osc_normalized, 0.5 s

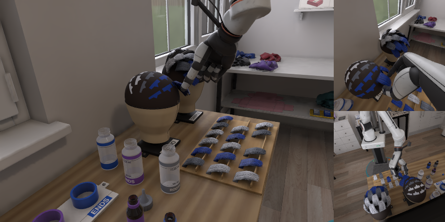R 682 349 236, 37 44 -82, 52 -83 -20, 21, tips 21 37 176, 22 95 178, 9 64 89, -15 60 80, -31 59 72. Base. Camera 222 884 449, 66 -64 -39, -71 -71 -4

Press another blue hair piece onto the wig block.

[-0.475, -0.115, -0.237, -0.220, 0.181, -0.134, 0.62, 0.003, -0.016, 0.000, -0.001, 0.028, 0.001, 0.000, -0.004, 0.057, 0.002, -0.017, 0.056, -0.002, -0.015, 0.045, 0.000, 0.000, 0.000]
